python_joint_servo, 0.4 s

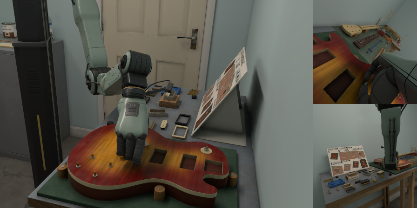R joints 75 27 95 -18 -89 26, 205 -634 60, 0 0 -100, -28 -96 0, 10, tips 23 36 128, 24 75 130, 8 53 86, -14 49 77. Torso joints 633. Base. Camera 83 -1264 498, 24 89 -39, 97 -24 5
arm.servo_j([1.302, 0.472, 1.651, -0.322, -1.551, 0.460])
arm.gripper.move(0.010)
arm.move_thumb(0.023, 0.036, 0.128)
arm.move_index(0.024, 0.075, 0.130)
arm.move_middle(0.008, 0.053, 0.086)
arm.move_ring(-0.014, 0.049, 0.077)
torso.move(0.633)
base.move(0.000, 0.000, 0.000)

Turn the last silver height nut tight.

arm.gripper.move(0.001)
arm.move_thumb(0.010, 0.042, 0.128)
arm.move_index(0.036, 0.068, 0.131)
arm.move_middle(0.008, 0.053, 0.085)
arm.move_ring(-0.014, 0.049, 0.078)
